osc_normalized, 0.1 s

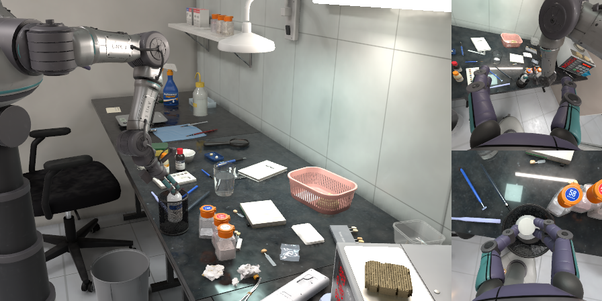R 236 -315 867, 48 -30 -83, -53 -85 0, 14, tips 0 -13 96, 8 13 97, -8 11 97. L 238 -69 1172, 29 -88 -38, -86 -41 30, 83, tips 0 50 96, 8 -49 97, -8 -49 97. Camera -661 -834 1354, 87 36 -35, 39 -92 1

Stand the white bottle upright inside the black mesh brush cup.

[0.000, 0.002, -0.035, 0.000, 0.000, 0.000, 0.99, 0.000, 0.000, 0.000, 0.000, 0.000, 0.000, 0.000, 0.000, 0.000, 0.000, 0.000, 0.000, 0.000, 0.000, 0.000, -1.00, 0.000, 0.000, 0.000, 0.000, 0.000, 0.000, 0.000, 0.000, 0.000]
